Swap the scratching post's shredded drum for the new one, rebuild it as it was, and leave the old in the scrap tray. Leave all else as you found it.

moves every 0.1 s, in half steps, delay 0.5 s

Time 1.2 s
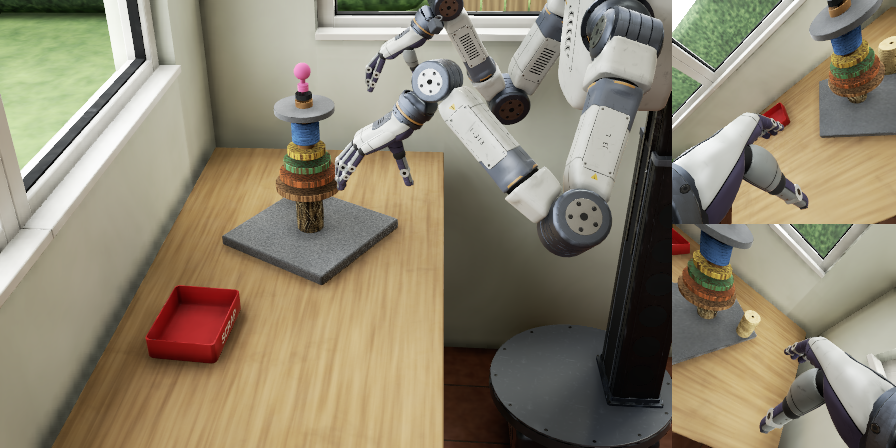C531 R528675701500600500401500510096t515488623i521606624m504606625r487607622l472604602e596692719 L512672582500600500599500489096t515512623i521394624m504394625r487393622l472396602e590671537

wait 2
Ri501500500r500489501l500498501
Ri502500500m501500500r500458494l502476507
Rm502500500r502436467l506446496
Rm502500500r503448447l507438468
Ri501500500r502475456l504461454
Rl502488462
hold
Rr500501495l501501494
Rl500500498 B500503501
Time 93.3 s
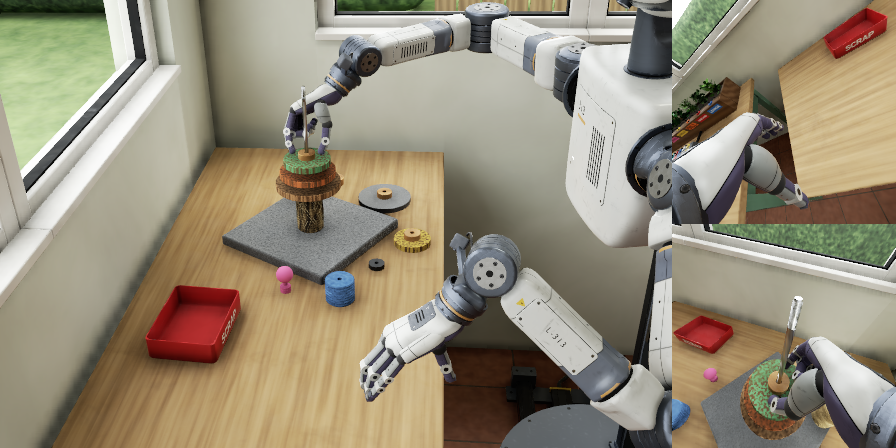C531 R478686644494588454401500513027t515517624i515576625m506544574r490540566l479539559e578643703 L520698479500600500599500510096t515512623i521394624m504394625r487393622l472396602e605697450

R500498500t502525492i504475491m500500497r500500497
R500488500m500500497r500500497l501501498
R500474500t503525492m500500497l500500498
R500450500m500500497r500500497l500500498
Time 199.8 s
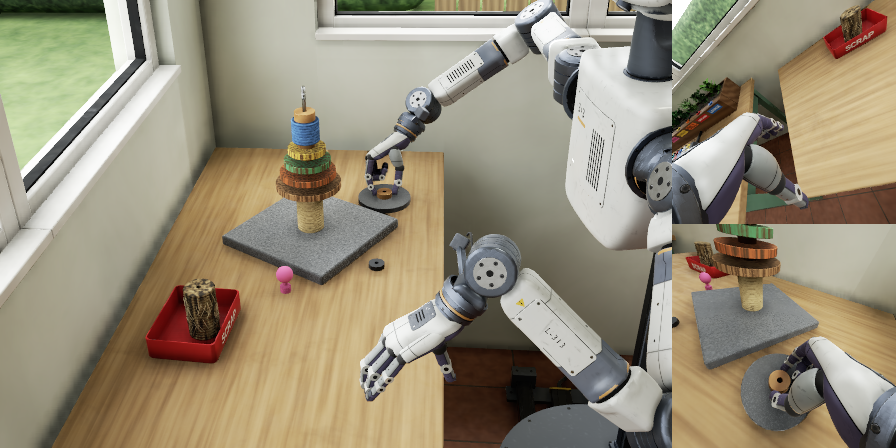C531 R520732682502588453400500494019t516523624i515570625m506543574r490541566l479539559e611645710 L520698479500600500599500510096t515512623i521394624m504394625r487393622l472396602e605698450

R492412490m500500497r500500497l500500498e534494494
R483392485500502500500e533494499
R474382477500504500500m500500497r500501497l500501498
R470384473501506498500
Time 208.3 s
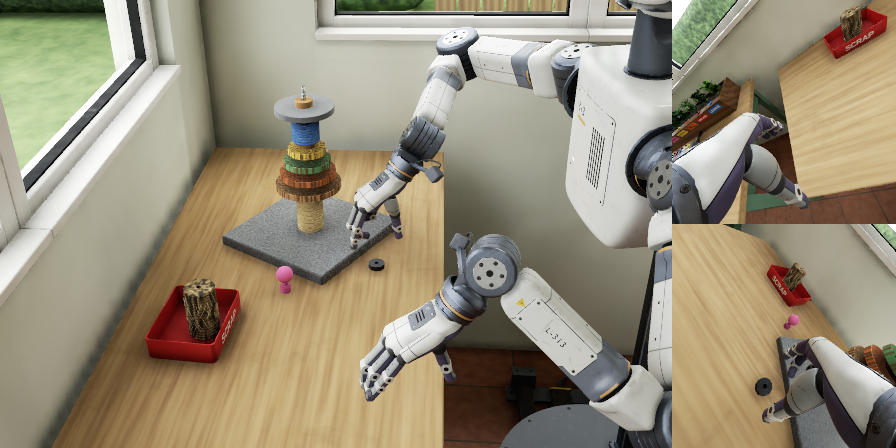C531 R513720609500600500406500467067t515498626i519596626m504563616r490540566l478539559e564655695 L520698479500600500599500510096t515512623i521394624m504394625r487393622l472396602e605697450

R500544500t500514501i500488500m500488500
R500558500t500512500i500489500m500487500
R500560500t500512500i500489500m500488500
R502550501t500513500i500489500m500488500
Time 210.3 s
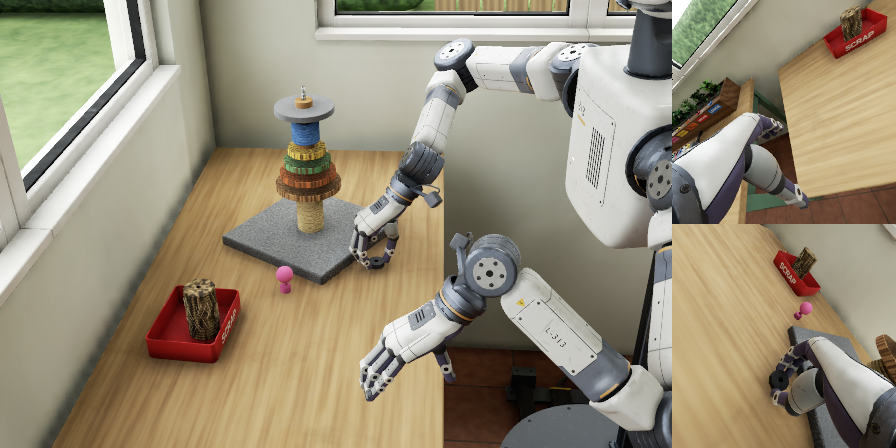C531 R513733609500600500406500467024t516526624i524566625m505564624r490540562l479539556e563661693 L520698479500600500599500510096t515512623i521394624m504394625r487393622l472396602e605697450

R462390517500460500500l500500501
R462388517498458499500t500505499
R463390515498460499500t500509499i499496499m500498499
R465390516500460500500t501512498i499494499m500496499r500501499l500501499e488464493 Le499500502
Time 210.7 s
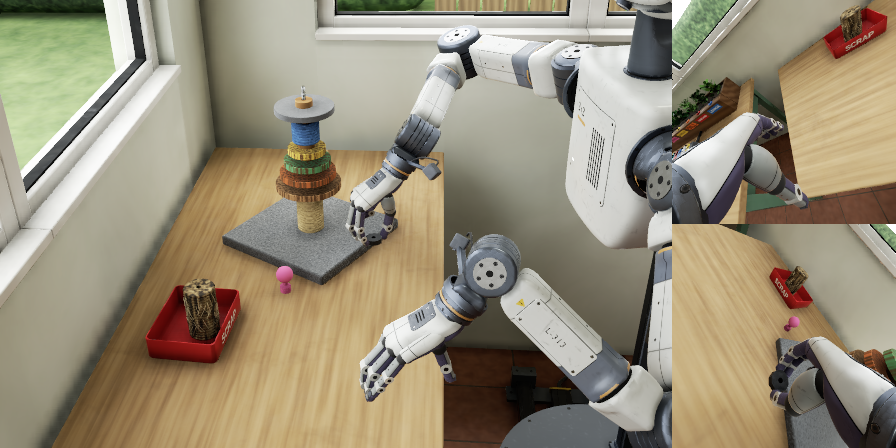C531 R510717610500600500408500460027t515524624i524566626m506565625r490540559l479540553e565653696 L520698478500600500599500510096t515512623i521394624m504394625r487393622l472396602e605697450

R465392516500460500500t501510498r500501498l500501498
R465392516500460500500
R464392518501462498500t501507499i499494499r499501498
R463392522501464498500t501505499i499495499m500498499r499500499
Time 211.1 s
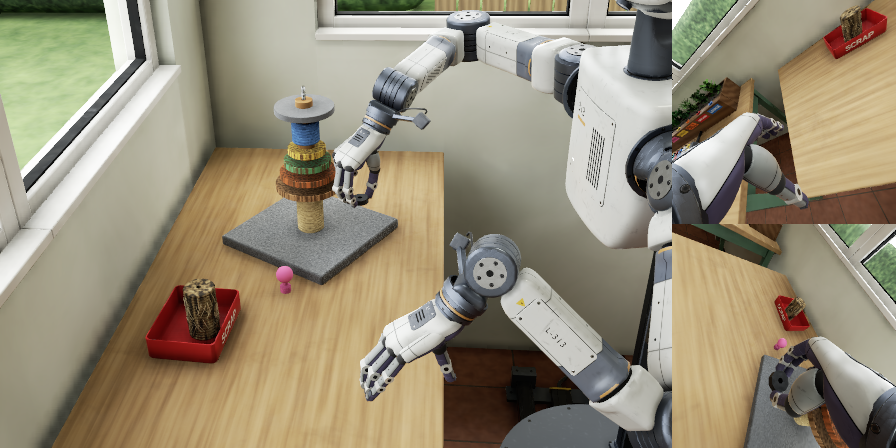C531 R504698613499600500420500441027t515523624i524566625m506565625r490542559l478541553e568644698 L520698479500600500599500510096t515512623i521394624m504394625r487393622l472396602e605697450

R462396529500462500500t501504499i499496499r500500501l501500501
R462404536500462500500i499497499m500499499r500499502l501499502e460466465
R465416542500460500500r500499502
R469430549500460500500r500499502l500499502
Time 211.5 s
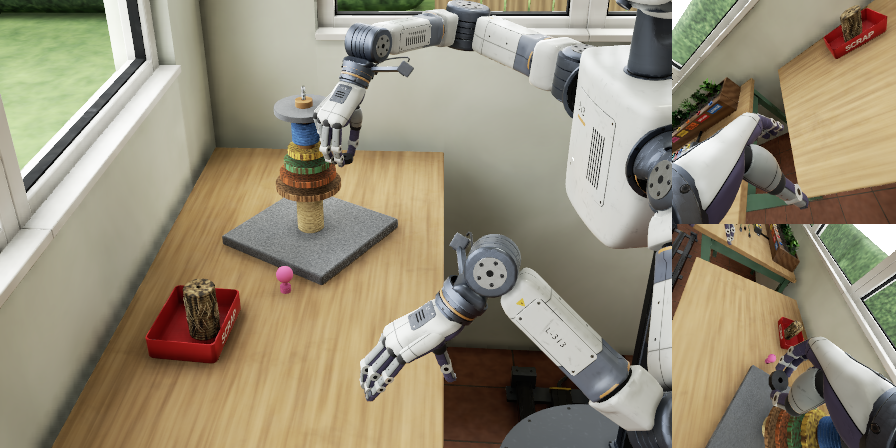C531 R496674617500600500441500420026t515524624i524566626m507565625r490543558l478541552e565638696 L520698478500600500599500510096t515512623i521394624m504394625r487393622l472396602e605697450

R473448556500460500500t500507499i500496499m500498500r500500501l500500501
R475468562500462500500t500510498i499494498m499497499r500500499l500501499
R475488565502468501500t501511498m499496499r500501498
R473500561502474501500t501511498i499493498r500501497l500501498
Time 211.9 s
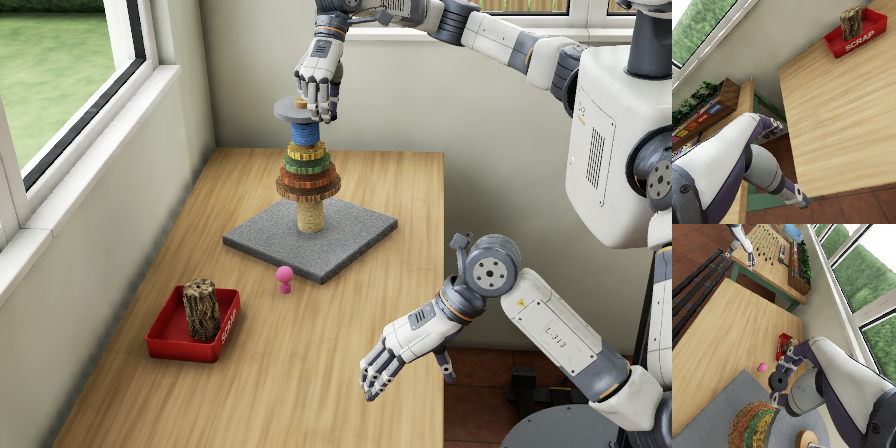C531 R489653622500600500463500407027t515523624i524565626m507565625r490542558l479541552e557633690 L520698478500600500599500510096t515512623i521394624m504394625r487393622l472396602e605697450

R474510547l500501498
R476514532
R485510517t501507499i499495499m500498499
Rt501506499
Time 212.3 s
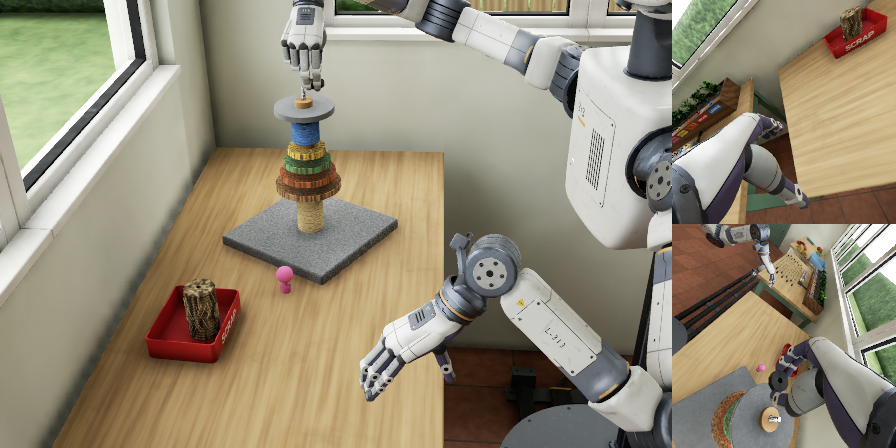C531 R484642632500600499489499401026t515524624i524566626m506565625r490542559l478541554e551629683 L520698478500600500599500510096t515512623i521394624m504394625r487393622l472396602e605697450

Rl501499501
Ri500496499r500500501
Rt500506499m501499500
Rr500499501l500500501
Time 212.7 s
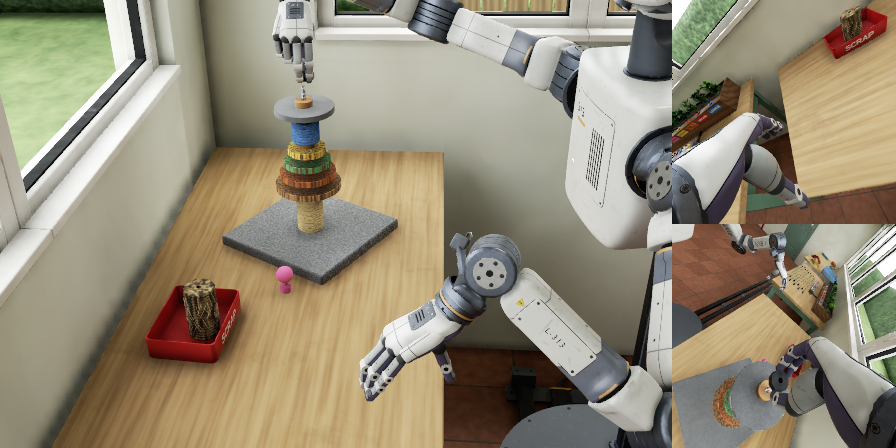C531 R479643641500600500500500400026t515524624i524565625m506564625r490543557l478542552e547628679 L520698479500600500599500510096t515512623i521394624m504394625r487393622l472396602e605697450

Ri499496499r500499501
Rt500505499l500500501
Rr500500501
R500504500499498502500r500500501l501499501
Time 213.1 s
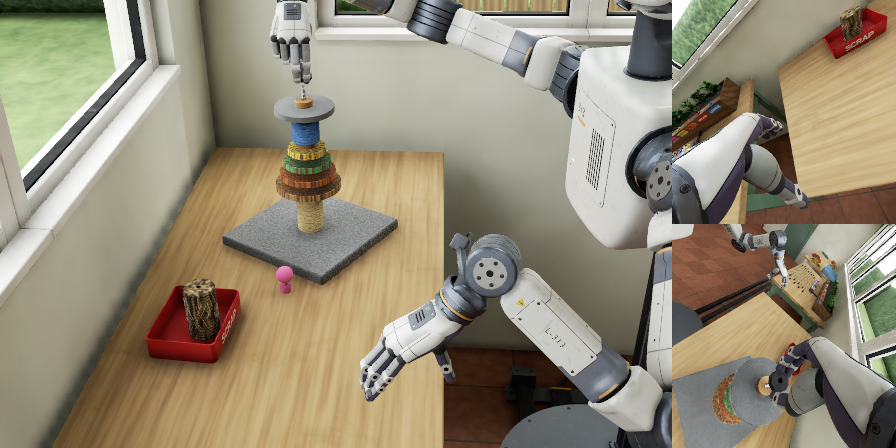C531 R478644643500600500500500400026t515524624i524566625m506564625r490543557l478541552e546628678 L520698478500600500599500510096t515512623i521394624m504394625r487393622l472396602e605697450

R500508500498498503500r500500501l501499501
R500512500497500505500t501505499
R500510500
R500510500t501506499e505500508
R498512499m500498499
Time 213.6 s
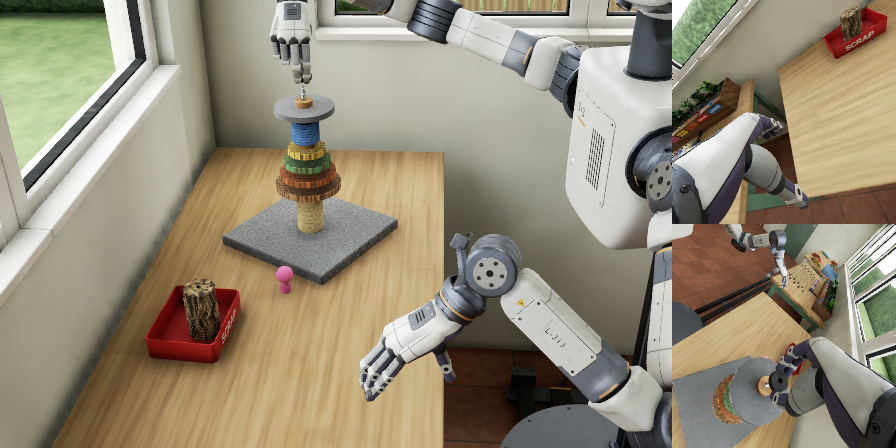C531 R478644643500600500500500400027t515523624i524566625m507565625r490542558l478541553e546628678 L520698479500600500599500510096t515512623i521394624m504394625r487393622l472396602e605697450

R500510500t501507499r500500499l500501500
Rl500501499
R500502500
Ri499495499m499497499
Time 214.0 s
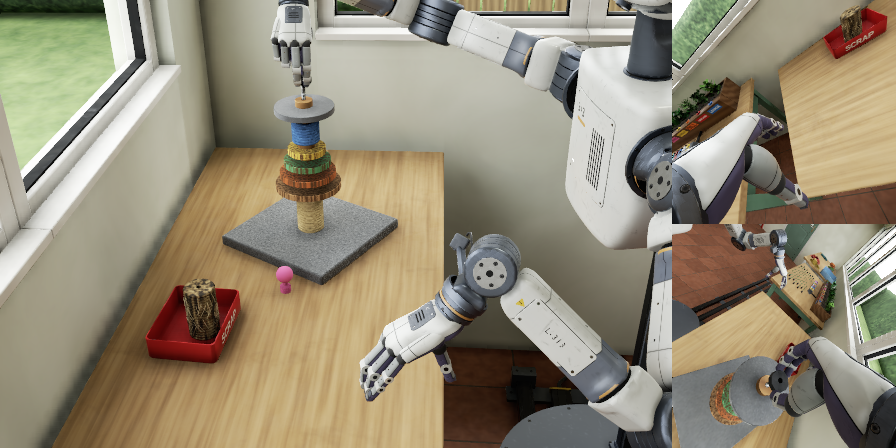C531 R478645643497600499500499400027t515523624i524566625m507565625r490542559l479540554e548630680 L520698479500600500599500510096t515512623i521394624m504394625r487393622l472396602e605697450

hold
R500502500
R500512500501500498500
R502522501503500495500t500506499m500498499
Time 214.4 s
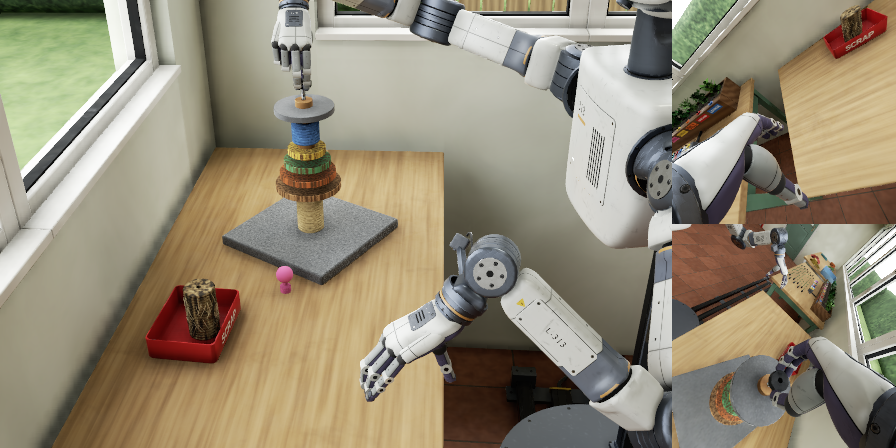C531 R478647642497600499500499400027t515524624i524566625m507565625r490542559l479540554e548630681 L520698478500600500599500510096t515512623i521394624m504394625r487393622l472396602e605697450

R502526501i500496499
R502522501502506497500
R501512503501546498500
R501504503500588500500e565506562
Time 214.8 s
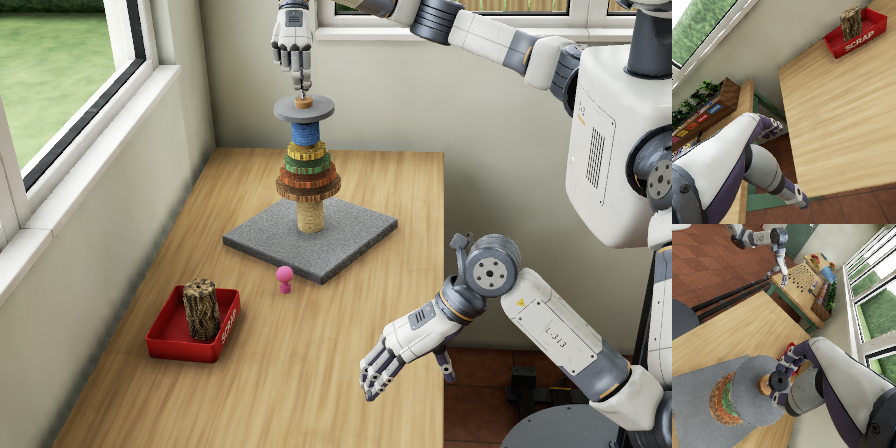C531 R478647642497600499500499400026t515524624i524566626m506564625r490542559l478541553e548630681 L520698479500600500599500510096t515512623i521394624m504394625r487393622l472396602e605697450

R502500504500614500500t502507499i499495499
R503500502499622502500t502508499m500496499r500501499
R502500501499622502500i499494499l500500499
R502500501499620502500t503506499r499501498
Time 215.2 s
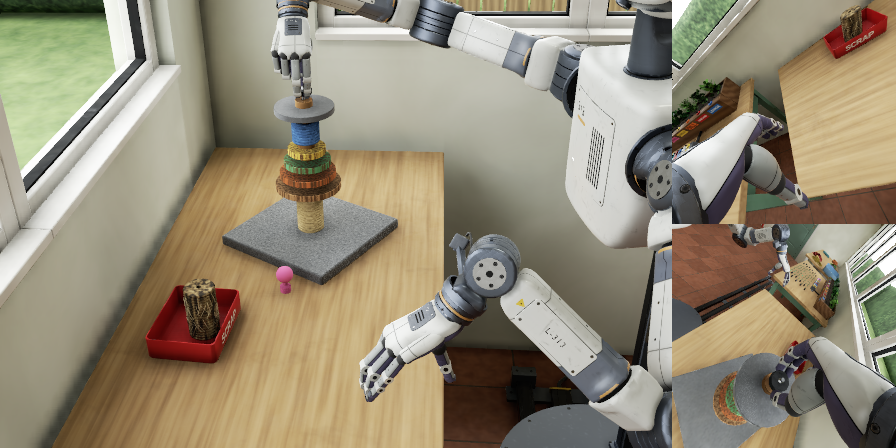C531 R478651642500600500500500400026t515524624i524566626m506565625r490542559l478541553e548632681 L520698478500600500599500510096t515512623i521394624m504394625r487393622l472396602e605697450

R501502498500618500500t503505499i499495499m500496499e515480506
R501502498500618500500t503503500m500497500r500499500l501500500
R501500498502622501500t502502500i499496499r500499502l501500502
R501502498502622501500t502502500m500498500r500499503l501499503
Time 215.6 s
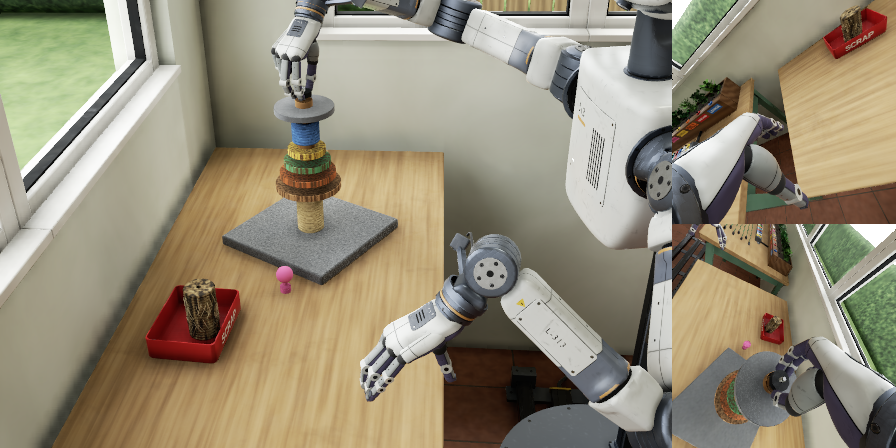C531 R478652643501600501438501421026t514524624i524566626m506566625r490542558l478541553e560632692 L520698479500600500599500510096t515512623i521394624m504394625r487393622l472396602e605697450

R501502498502624501500i500497499r500499503e441462444
R501502498500624500500t501502499m500499499r500499503l500499503
R499502497501624498500r500499503e438446421
R499502497501624498500t501501500e445426409
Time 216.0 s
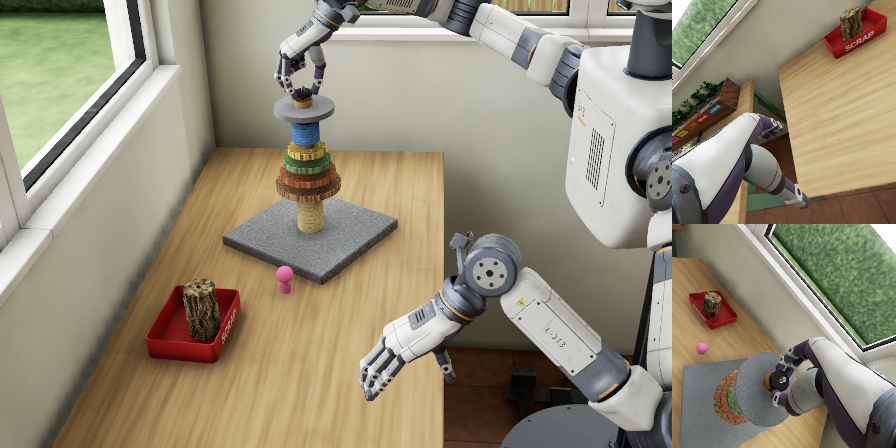C531 R478652643501600500401501489027t514524624i524566626m506565625r490542557l478541552e564629694 L520698479500600500599500510096t515512623i521394624m504394625r487393622l472396602e605697450

R499500497503624499500t502505499i499497499m500498499e455416401
R501498498503624499500t502507499i499496499m500496499e462416391
R503500499501624498500t500502500i500499500m500498500e467420380
R503498499501618498500t499498500i500501500m500501500e473430374
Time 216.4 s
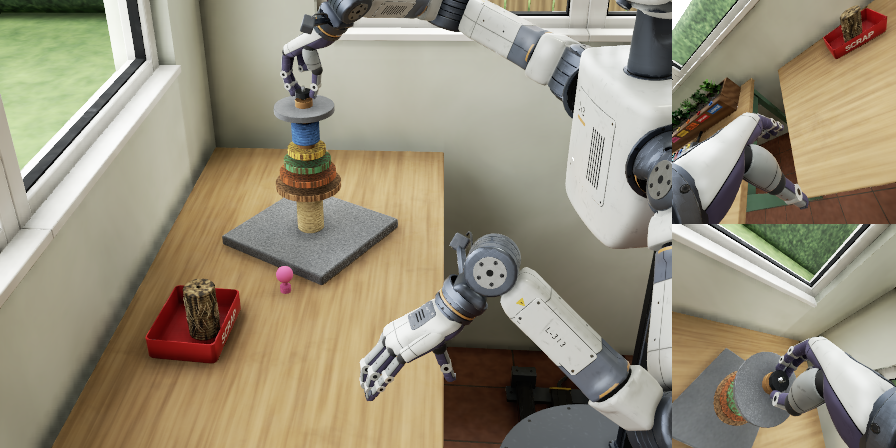C531 R478652643500600499424501565027t514523625i524566626m506565625r490541561l479540555e554623685 L520698479500600500599500510096t515512623i521394624m504394625r487393622l472396602e605697450

R501494498502552501500t499496500i500503500m500503500e498440422
R498494499502462501500t499494500i500505500m500505500
R502494501500398500500t500496500i500508500m500506500r500500501l500500501e555460556
R503498502500380500500t500498500m500505500r500500502l500500502e561486590
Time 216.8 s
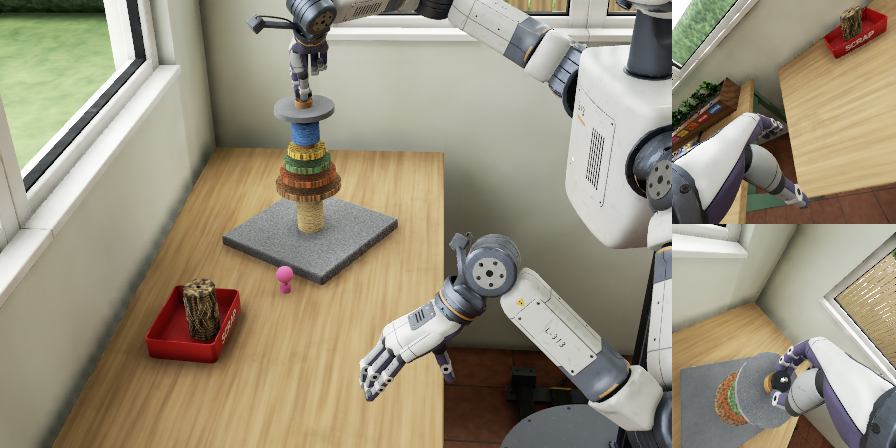C531 R478653643500600499485501599027t515524624i524565625m506567625r490540563l478540557e545609667 L520698479500600500599500510096t515512623i521394624m504394625r487393622l472396602e605697450

R502500501500378500500e557520611
R498502499500376500500i499501500m500501500r500500502
R497500501497378501500l501500501e557564615
R500498500497378501500
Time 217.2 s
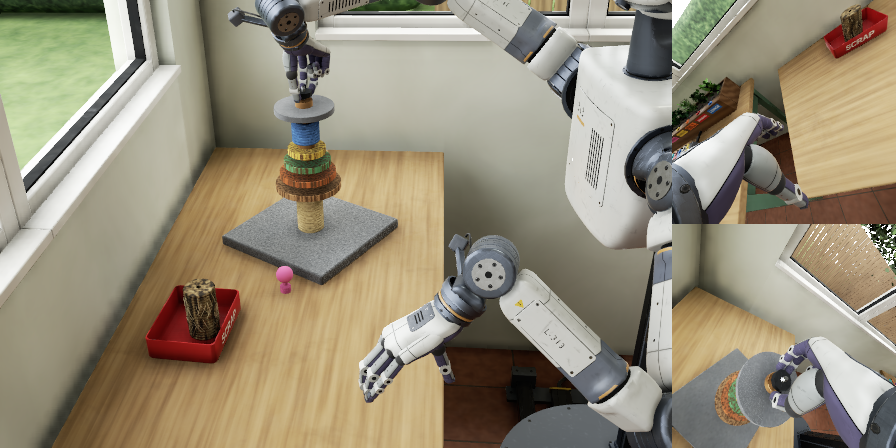C531 R477653642500600500531500595033t515521624i524569625m506570625r490540563l478540557e544597653 L520699478500600500599500510096t515512623i521394624m504394625r487393622l472396602e605697450

R502498501499378502500r500500501
R502498501499378502500
R500502500500382500500e542556555
R499502502500390500500
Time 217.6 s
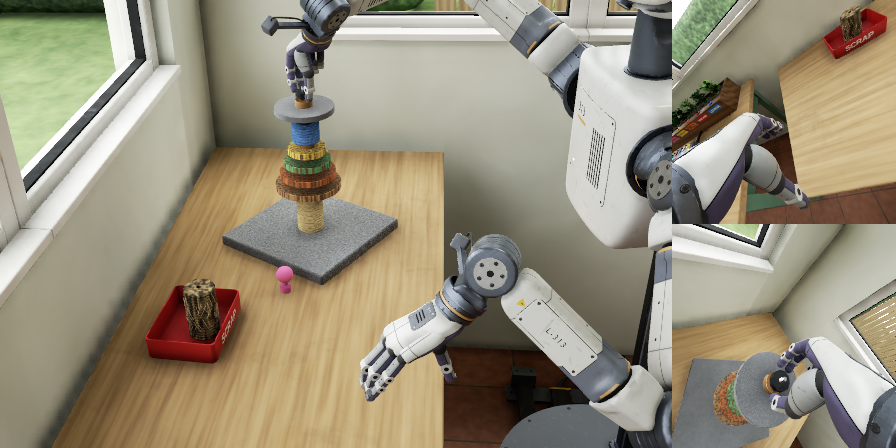C531 R478652643501600500461500592041t515519624i524575625m506575625r490540565l478540558e555599672 L520698478500600500599500510096t515512623i521394624m504394625r487393622l472396602e605697450

R499500502497392501500
R497500501497394501500
R497500501498394499500e469542493
R497502501500388500500
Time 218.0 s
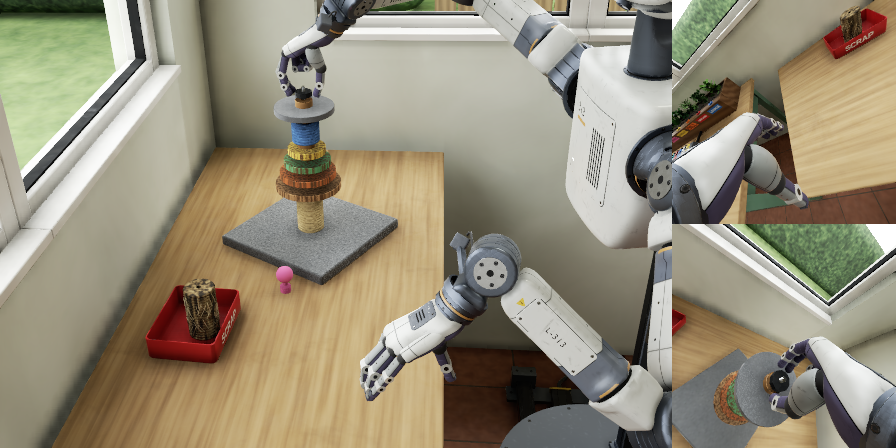C531 R478652642500600500403500524041t515519624i523575625m506575625r490540566l479539559e566611690 L520698479500600500599500510096t515512623i521394624m504394625r487393622l472396602e605697450

R500502500498384499500t500505500i500495500m500495500
R498500499498380499500
R501500498500388500500i500495500m500495500
R499500497499426502500t500504500i500496500m500496500
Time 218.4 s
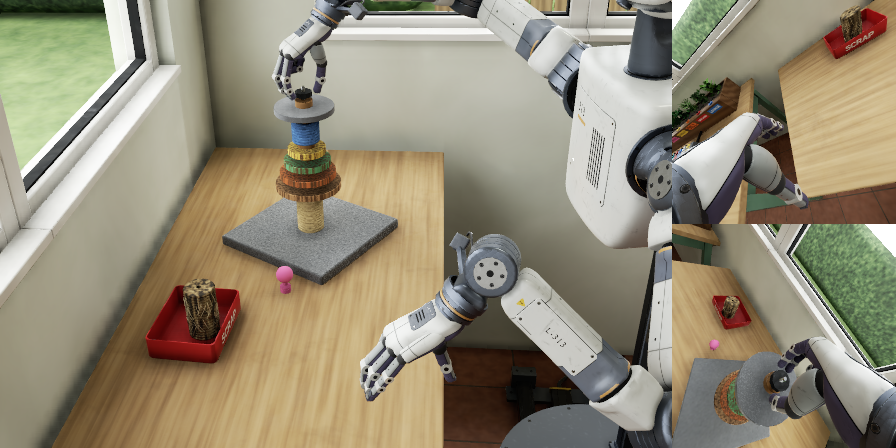C531 R478652643500600501408500461041t515519624i523575625m506575625r490540566l479539559e568620695 L520698478500600500599500510096t515512623i521394624m504394625r487393622l472396602e605697450

Ri500497500
Rm500498499
Rt501514496i499494498m500494497r500500498l500500498
Ri499493498r500500497
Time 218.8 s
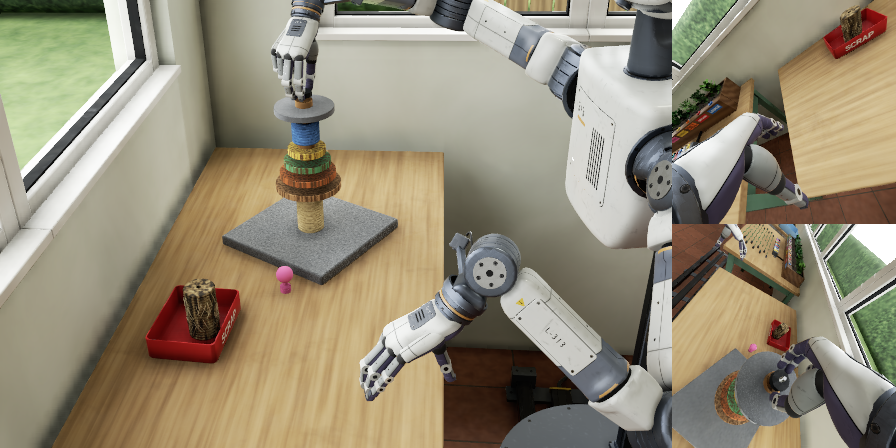C531 R478652643501600500468500405034t515522624i523571625m506571625r490540566l479539559e557625688 L520698479500600500599500510096t515512623i521394624m504394625r487393622l472396602e605697450

R500500500501528498500t502512497m500495498l501500497e523494521
R500500500503572499500t502514497i499492498m500493499r500500497
R499500502502606501500t502518495i499490497m500492498r500500497l501501498
R499500502499616502500t502519495l500500498e576496560
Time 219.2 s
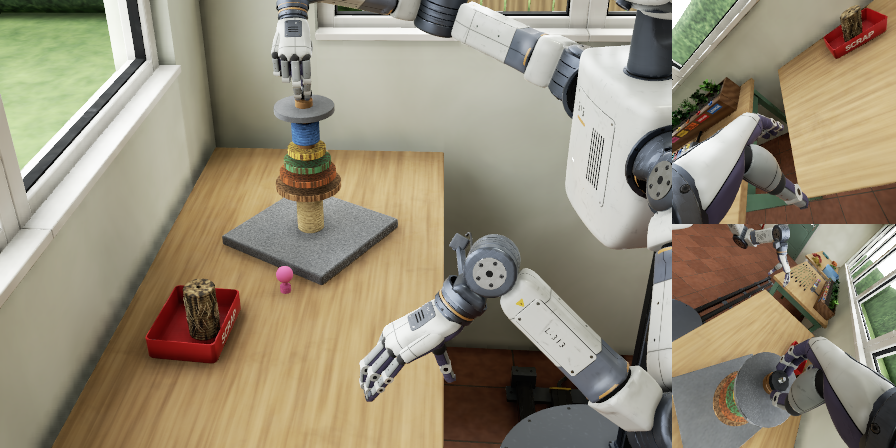C531 R478652643500600499501499400029t515524624i523568626m506568625r490540566l479539559e550625682 L520698479500600500599500510096t515512623i521394624m504394625r487393622l472396602e605697450

R499500502499616502500t502520494i499489497m500491497r500500497l500500498
R500500500499612502500t502519495i499490498l500500498
R500500500500608500500t502516496i499491498m500493498r500501497l500501498
R500500500500610500500t502514496i499492498m499494498l500501498e509470496
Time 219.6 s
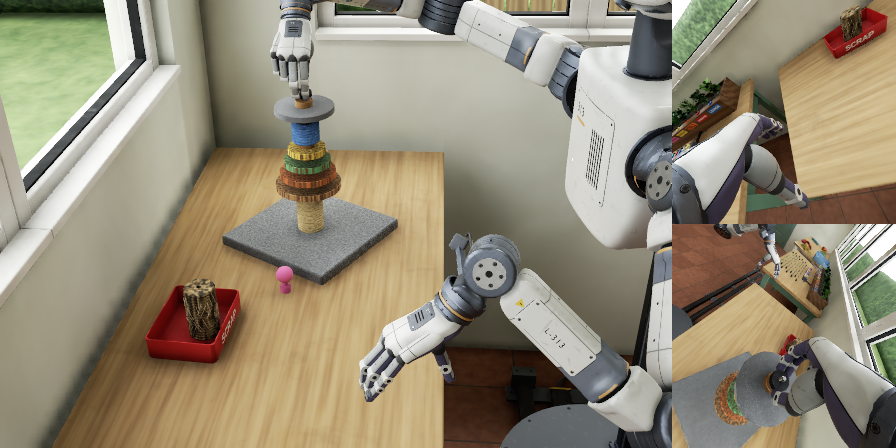C531 R478652643501600500489500401026t515526624i523567625m506566624r490540563l479540557e554625686 L520698478500600500599500510096t515512623i521394624m504394625r487393622l472396602e605697450

R498500499500612500500t503511498i499494499m499495499r500501498l500501498
R498500499500616500500t503509498i499495499m500496499r500501498
R498500499500622500500t503508499l500501499e455452450
R498500499500624500500t502507499i499496499m500497499r499501499
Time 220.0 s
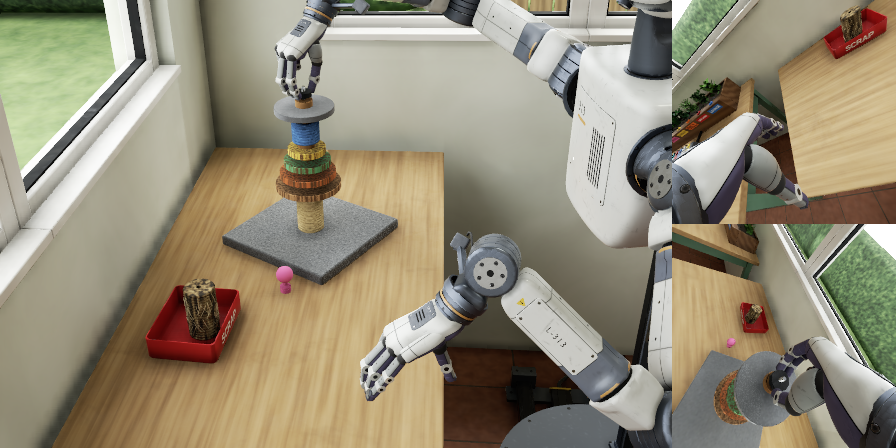C531 R478652643500600501418501443024t514526624i524566625m506566625r490540560l479540554e566623695 L520698478500600500599500510096t515512623i521394624m504394625r487393622l472396602e605697450

R498500499500624500500t502506499i499497499m500498499r499501500e435450422
R498502499501622498500t502505499i499498499m500499499r500501501l501499501
R498502499501622498500r500500502l501499502e431468405
R498502499501624498500t503505499m500499500r500500502l501499502e438468398
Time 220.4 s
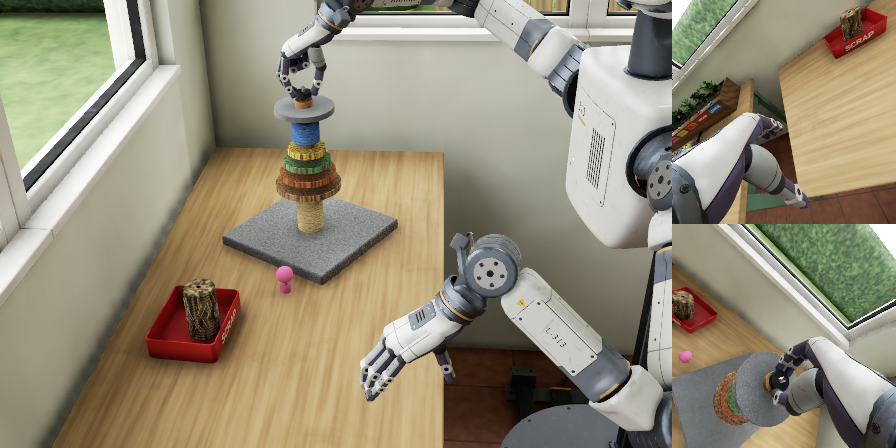C531 R478652643500600500400500503025t514526624i524566625m506566625r490541557l478541552e565617692 L520698479500600500599500510096t515512623i521394624m504394625r487393622l472396602e605697450

R498502499501624498500t502506499e445468393
R498502499499624497500t501502500i500499500r500500499l500500499e452470390
R498502499499610497500t500499500i500501500m500501500e464466388
R498500499500534500500t501497500i500503500m500503500e497460442
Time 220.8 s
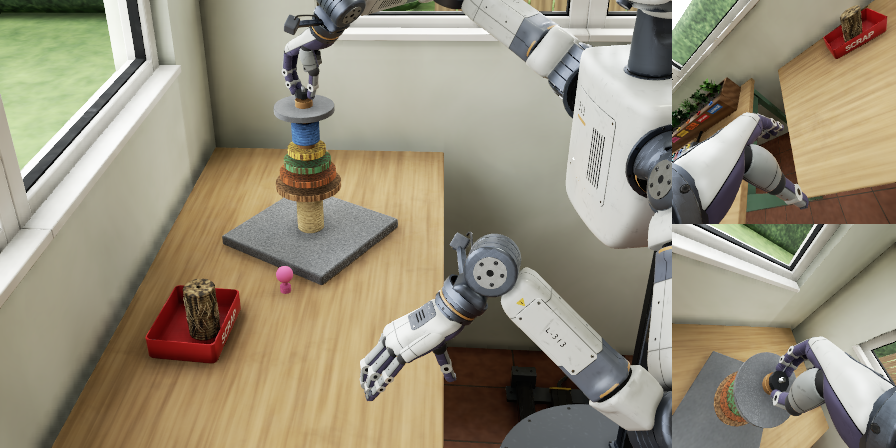C531 R478652643499600499442500581027t514524624i524566625m506566625r490542557l478542551e554608679 L520698478500600500599500510096t515512623i521394624m504394625r487393622l472396602e605697450

R498498499500448500500t501495500i500506500m500506500
R502500501498392499500i500506500m500507500r500499502l500500503
R502500501498378499500t501498500i500505500m500507500r500497503l500499503
R501502498498376499500m500503500r500499506e557524611
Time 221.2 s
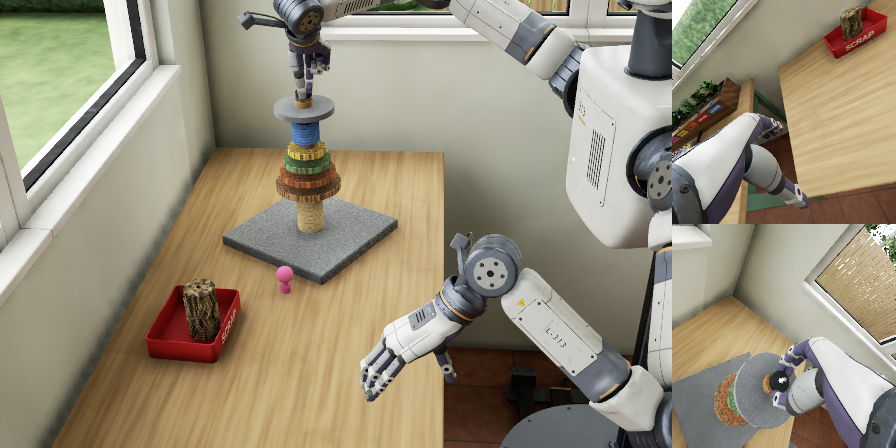C531 R478652643499600500510500600027t514524624i524566625m506566625r490542559l479541553e544602659 L520698478500600500599500510096t515512623i521394624m504394625r487393622l472396602e605697450

R499500497500378500500l501498503e553554618
R500500500500378500500m500499500r500500503l501499503
R499500502499378502500r500500502l501499503
R502500501497378501500r500500502
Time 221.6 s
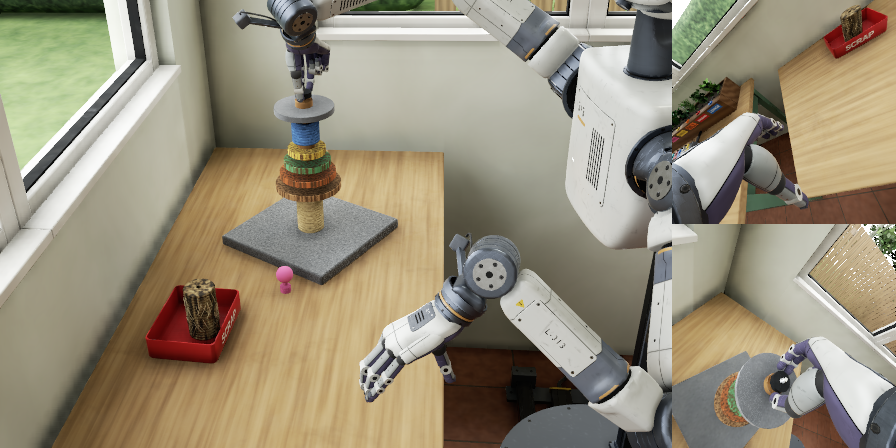C531 R477652643500600501518499598035t514520624i524570625m506571625r490542557l478541552e548596658 L520699478500600500599500510096t515512623i521394624m504394625r487393622l472396602e605697450

R500500500498378499500r500500502l500500502
R499500502500384500500e538552549
R497502501500390500500r500500501
R499500502497394501500
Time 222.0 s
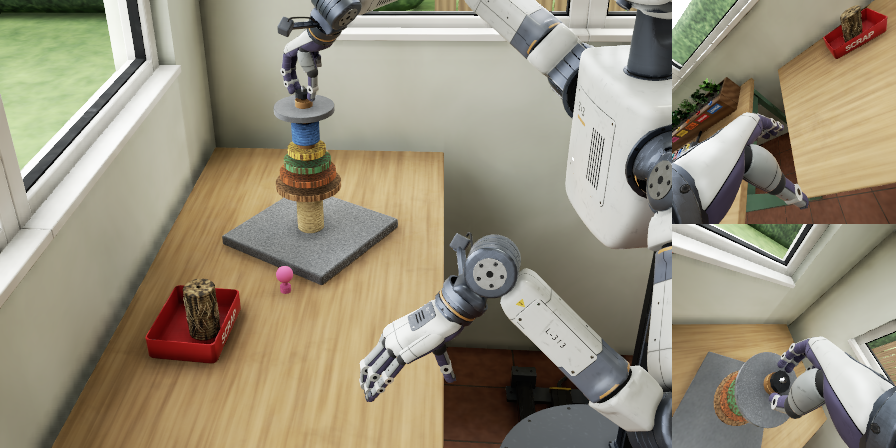C531 R478652642500600500439500580040t515519624i524574625m506575625r490540563l479539556e558603679 L520698478500600500599500510096t515512623i521394624m504394625r487393622l472396602e605697450

R500500500498394499500
R499500502498392499500e463546492
R498502499498386499500
R498504499498382499500t500505500i500496500m500495500
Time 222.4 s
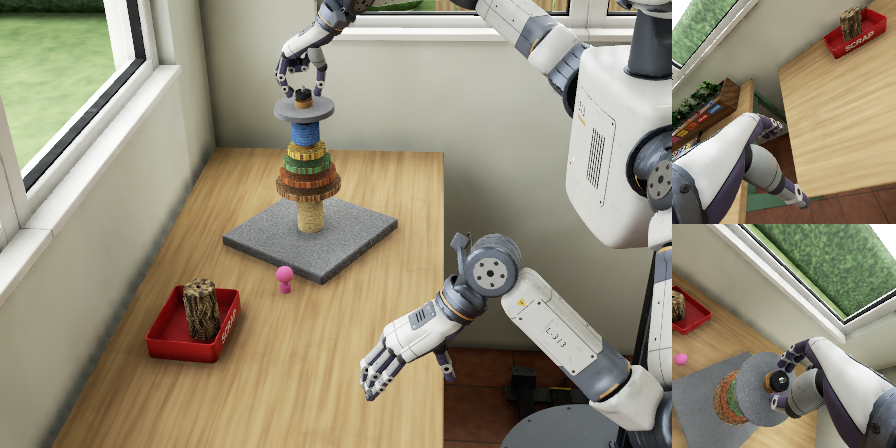C531 R478652643501600501401501510040t515519624i524574625m506575625r490540565l479539559e568614693 L520698479500600500599500510096t515512623i521394624m504394625r487393622l472396602e605697450

R498502499499380502500
R501500498499394502500t500505500i500496500m500495500e423498433
R501500498499434502500t500504500i500496500m500496500
Rt500502500i500499500m500499500
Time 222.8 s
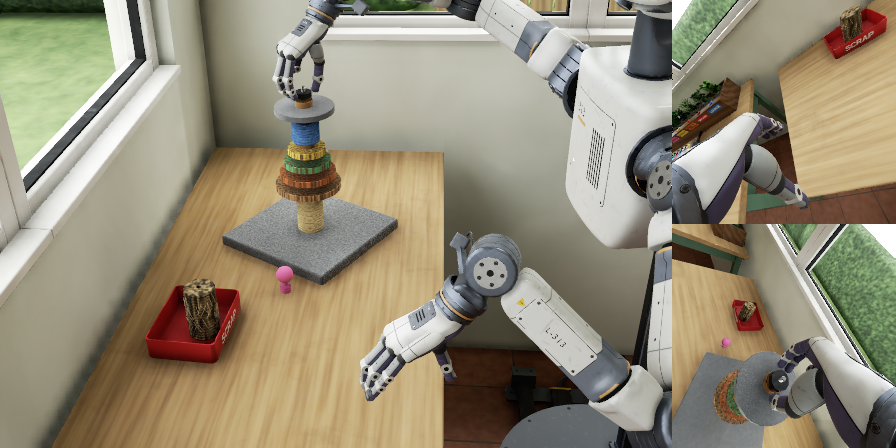C531 R478652643500600501423501436040t515519624i524574625m506575625r490540566l479539559e566622694 L520698479500600500599500510096t515512623i521394624m504394625r487393622l472396602e605697450

Rt501514497i499495499m500494498r500500498l500501499
Rt502525492i499490497m500489496r500500497l501500497
R498500499501504498500t502525491i499488497m499488495
R498500499501538498500t502524492i499487497m499486495r500500497l501501497
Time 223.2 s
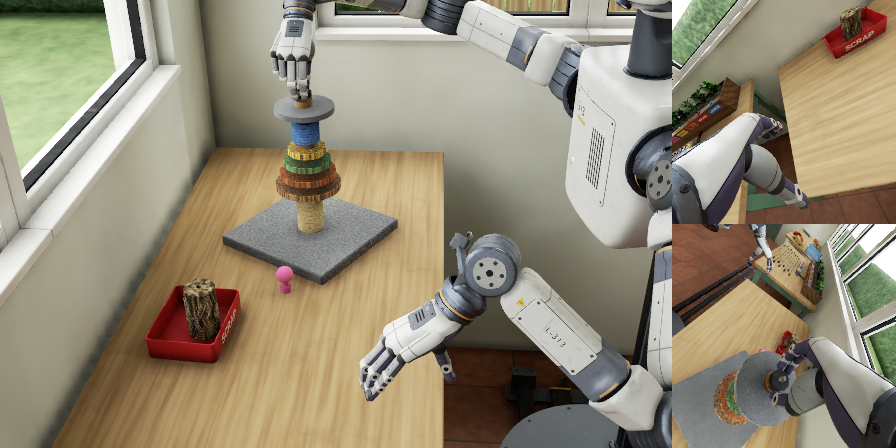C531 R478652643500600500490500401031t515524624i524570625m506570625r490540566l479539559e552625684 L520698479500600500599500510096t515512623i521394624m504394625r487393622l472396602e605697450

R500498500503582499500t502522493i498488497m499487495r500500497l501500497
R502498501502610501500t501521493i498490497m500490496e581496567
R502500501499616502500t501518494i498492498m500492497r500500497l500500498
R500500500499616502500t501515496i499494499m501493498l500500498
